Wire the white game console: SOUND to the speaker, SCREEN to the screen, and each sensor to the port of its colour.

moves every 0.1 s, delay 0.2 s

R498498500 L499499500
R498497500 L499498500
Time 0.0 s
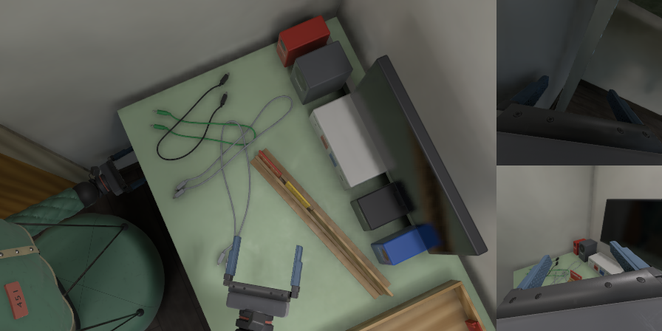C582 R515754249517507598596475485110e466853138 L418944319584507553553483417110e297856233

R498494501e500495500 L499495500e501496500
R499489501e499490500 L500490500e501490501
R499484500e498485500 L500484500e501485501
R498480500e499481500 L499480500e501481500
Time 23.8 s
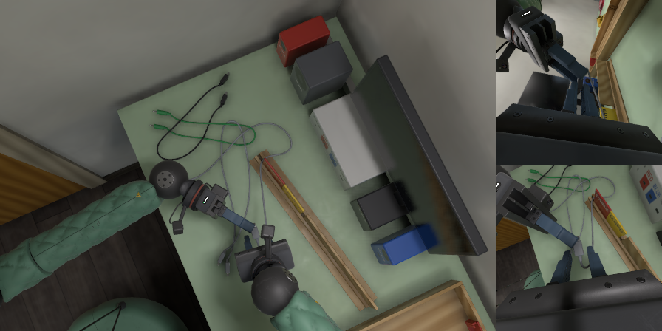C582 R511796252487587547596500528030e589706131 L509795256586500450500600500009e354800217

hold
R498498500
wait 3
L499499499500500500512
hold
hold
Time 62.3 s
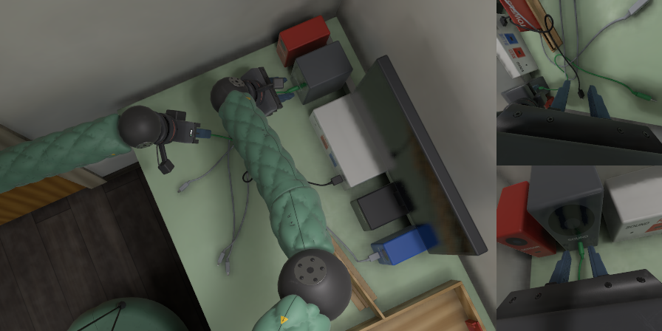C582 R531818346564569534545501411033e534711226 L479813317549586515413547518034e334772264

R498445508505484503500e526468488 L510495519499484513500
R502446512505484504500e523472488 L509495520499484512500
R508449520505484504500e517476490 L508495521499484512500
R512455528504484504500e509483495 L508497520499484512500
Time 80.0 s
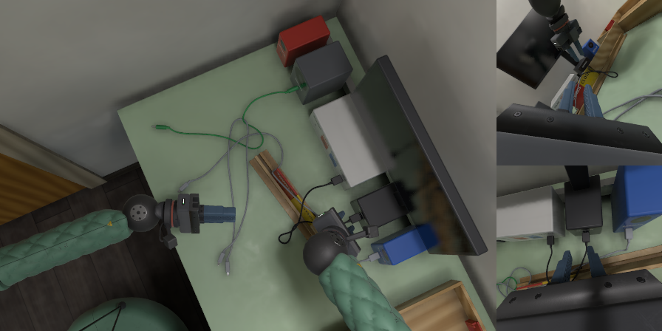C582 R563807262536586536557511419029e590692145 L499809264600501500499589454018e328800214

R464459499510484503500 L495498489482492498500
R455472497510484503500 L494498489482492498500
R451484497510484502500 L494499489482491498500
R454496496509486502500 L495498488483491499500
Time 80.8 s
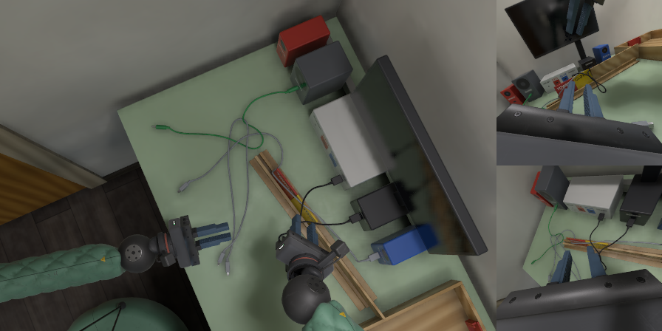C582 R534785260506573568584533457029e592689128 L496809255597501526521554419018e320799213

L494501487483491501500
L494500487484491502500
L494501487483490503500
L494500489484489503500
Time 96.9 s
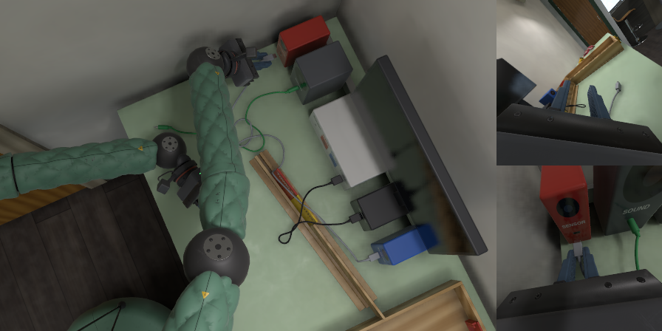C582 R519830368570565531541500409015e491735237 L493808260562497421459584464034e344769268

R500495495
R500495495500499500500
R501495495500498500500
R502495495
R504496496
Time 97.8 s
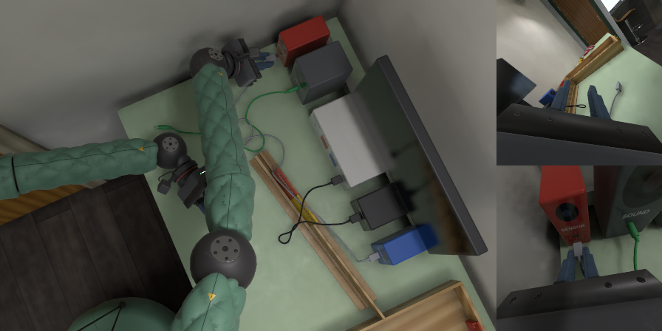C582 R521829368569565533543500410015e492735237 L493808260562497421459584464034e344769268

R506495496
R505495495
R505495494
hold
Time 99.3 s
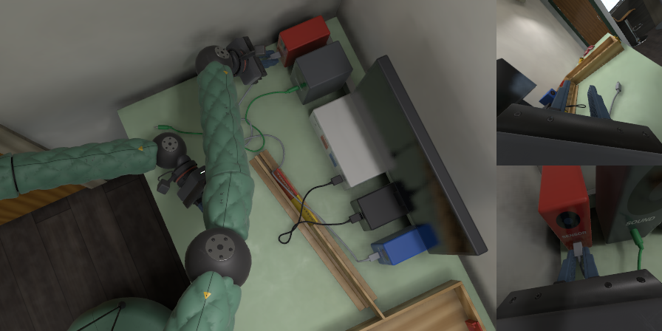C582 R524829370568565533544500410015e492735237 L493808260562497421459584464034e344769268

hold
hold
hold
R506494492
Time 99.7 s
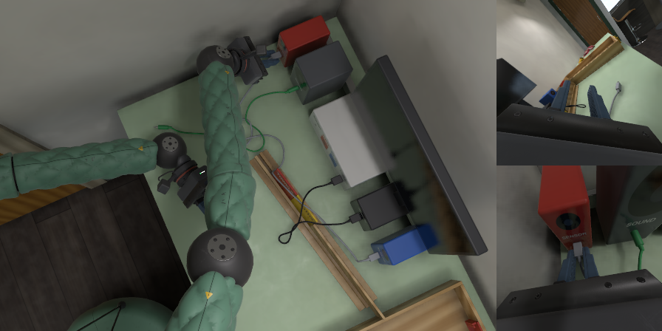C582 R524829370568565533544500410015e492735237 L493808260562497421459584464034e344769268

hold
R507494492
hold
hold
hold
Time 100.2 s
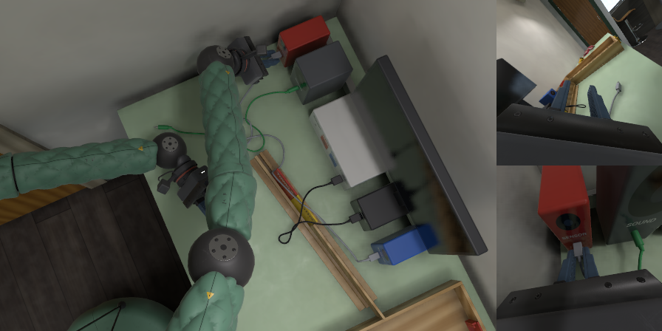C582 R524829370568565533544500410015e493735237 L493808260562497421459584464034e344769268

R489495493501500499500
R494495488501502498500
R490495486
R489496488
R481497491
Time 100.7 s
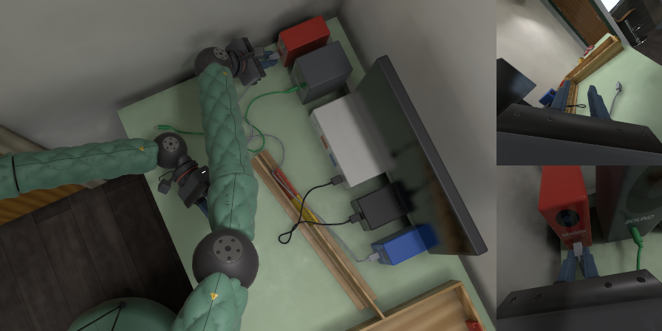C582 R523829368570564533543500410015e497735235 L493808260562497421459584464034e344769268

R482498492
R490498494
hold
hold
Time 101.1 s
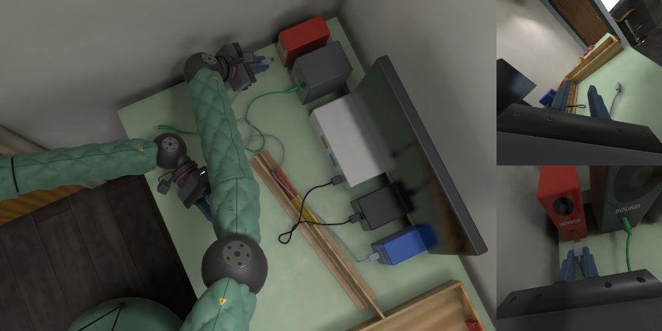C582 R516829365570564533543500410015e498736234 L493808260562497421459584464034e344769268

hold
R507497500
R512497503
R515497504
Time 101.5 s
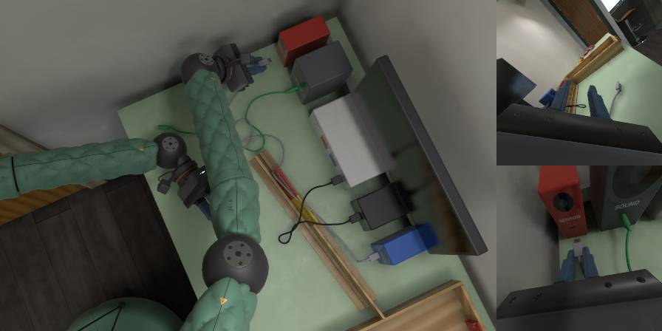C582 R516829365570564533543500410015e498736234 L493808260562497421459584464034e344769268

R514497502
R509496500500499500500
R504496497
hold
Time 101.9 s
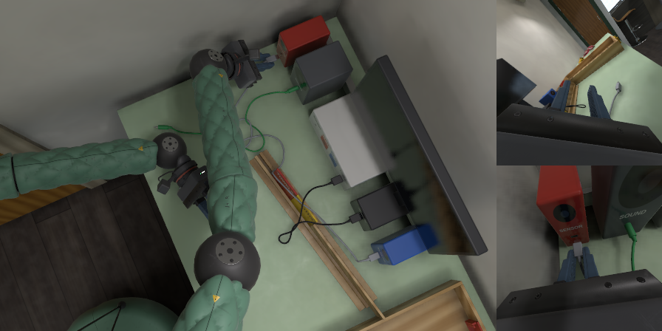C582 R522829368570564533543500410015e495735236 L493808260562497421459584464034e344769268

hold
R499497499500501500500
R498498500500501501500
hold
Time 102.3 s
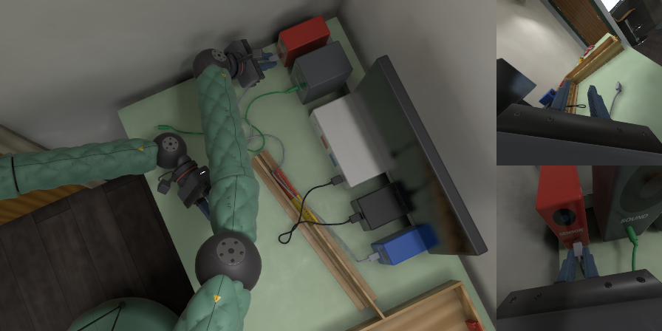C582 R523829368569564533543500410015e496735235 L493808260562497421459584464034e344769268

hold
L501499498
hold
hold
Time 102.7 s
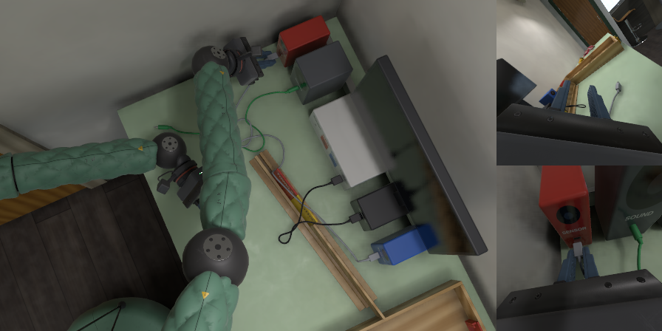C582 R522830369569565532542500409015e490735237 L493808260562497421459584464034e344769268

R500495494
hold
hold
hold
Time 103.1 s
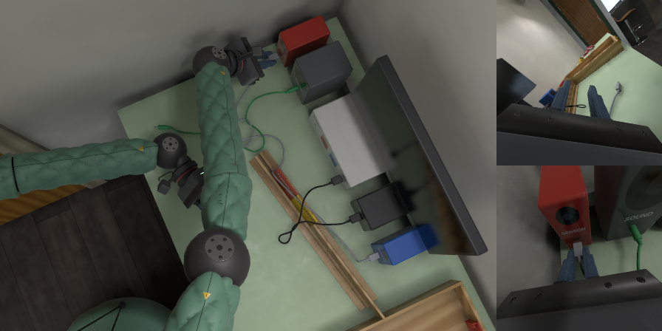C582 R522829369569565532542500409015e491735237 L493808260562497421459584464034e344769268

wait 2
R502495494
hold
R501495494
hold
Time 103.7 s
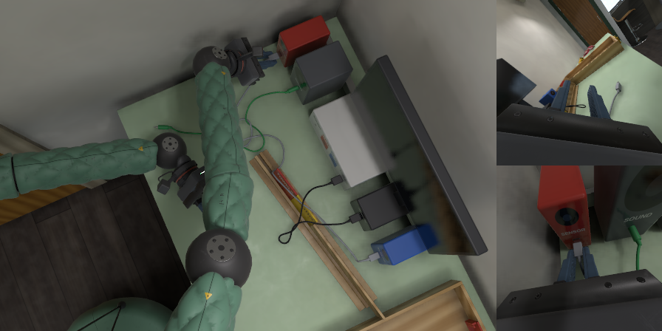C582 R523829369569565532542500409015e491735237 L493808260562497421459584464034e344769268

hold
R502496496
R504495496
R506495496
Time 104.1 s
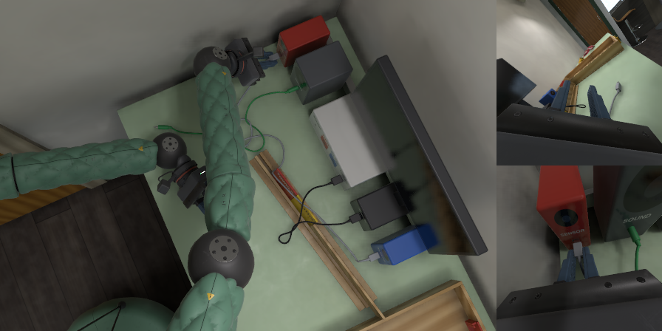C582 R523829369569565532542500409015e492735237 L493808260562497421459584464034e344769268

R507495494
R506495493
hold
R505495493500501499500
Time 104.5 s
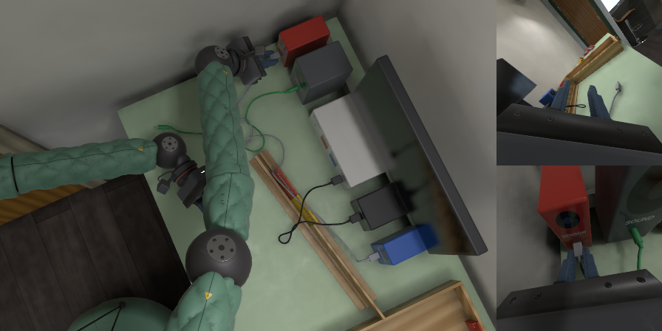C582 R524829369568565533543500410015e493735236 L493808260562497421459584464034e344769268

hold
hold
hold
R506495493
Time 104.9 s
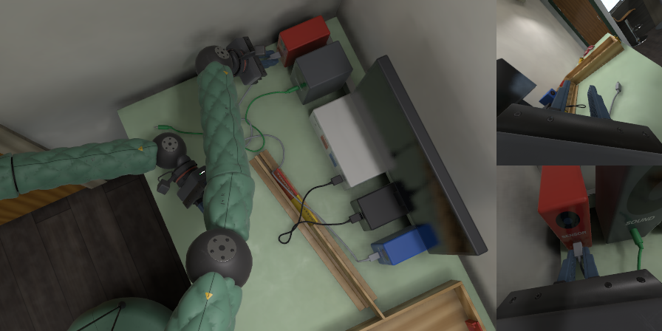C582 R524829369568565533543500410015e492735237 L493808260562497421459584464034e344769268

R507494493
hold
hold
hold
hold
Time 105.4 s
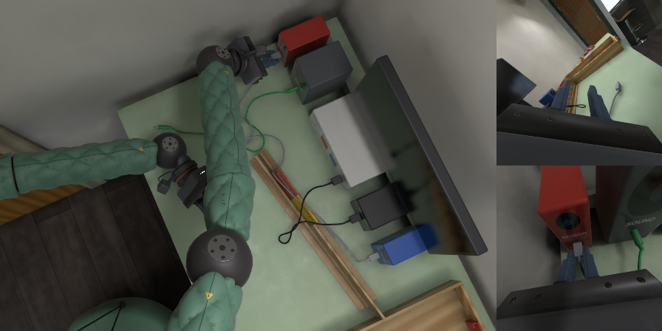C582 R524829370568565533544500410015e492735237 L493808260562497421459584464034e344769268

R506494492
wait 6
R506493492
hold
hold
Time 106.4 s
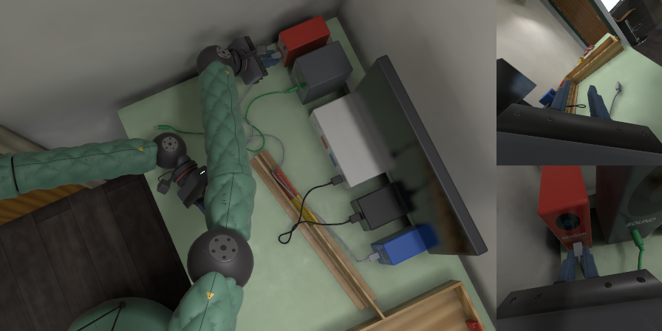C582 R524829370568565533544500410015e492735236 L493808260562497421459584464034e344769268

R498494491501501499500
R495495488
R489495485
R485495484e483502504
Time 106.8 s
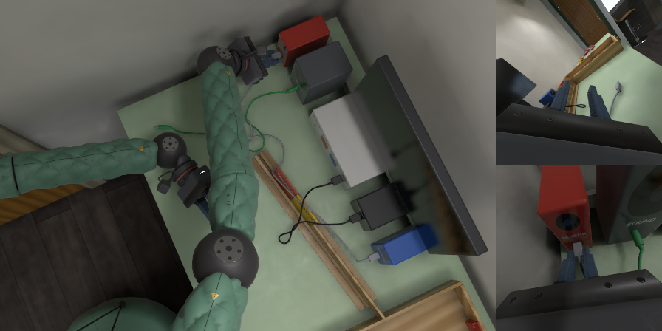C582 R524829369568565535545501411015e497735235 L493808260562497421459584464034e344769268

R487496488e478501507
R490497494
R494500496
hold
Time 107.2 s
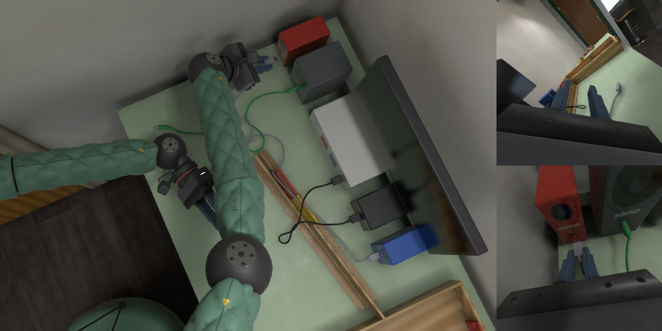C582 R519828365569564533543501410015e500734234 L493807259562497421459584465034e344769268

hold
hold
hold
hold
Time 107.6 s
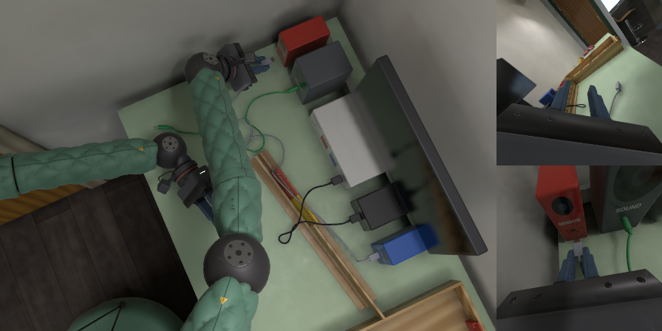C582 R518829365569565533543500410015e500735234 L493808260562497421459584464034e344769268

L500501498
R500497498e483508505 L500506499e508508499
Re490511505 L500511499e508513500
R500498498e495513504 L500514499e507517501
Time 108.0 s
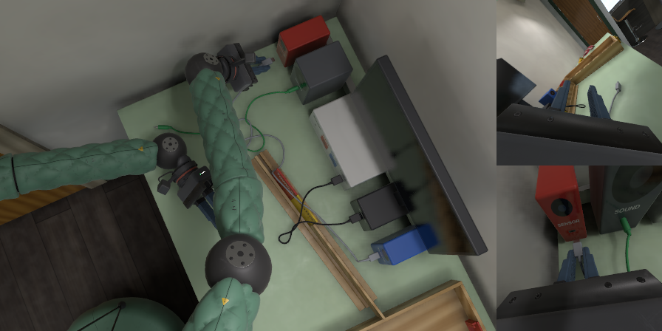C582 R518828365569565533543501410015e501735234 L493809260562497421459584464034e344770268

R501497499e495512505 L501514499e508517500
Re494512505 L501514499e508517500
R500497498e491510505 L500511498e508514500
Re487509505 L500506498e508509500
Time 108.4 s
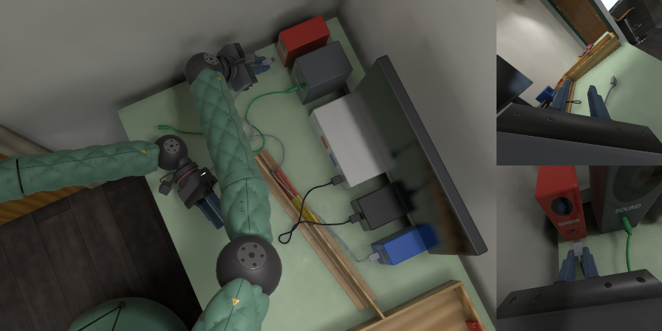C582 R518829365569565533543501410015e506739234 L493816260562497421459584464034e344776268

R500498498 Le508504500
hold
hold
R507499505500501499500
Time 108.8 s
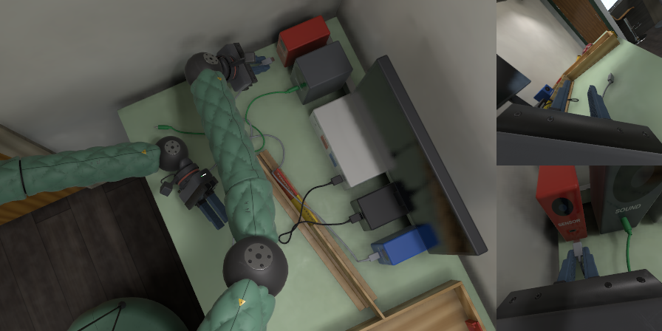C582 R518829365569565533543500410015e508740233 L493818260562497421459584464034e344779268

R513500509500502499500
R510499506
R506498501
R503497498500500500500
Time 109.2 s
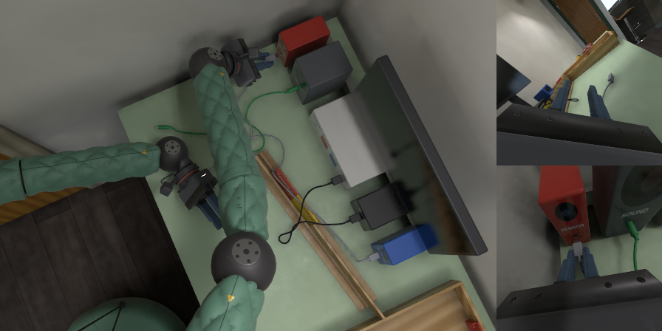C582 R521829368570564532541500409015e502740236 L493818260562497421459584464034e344778268

hold
hold
L500499499
hold
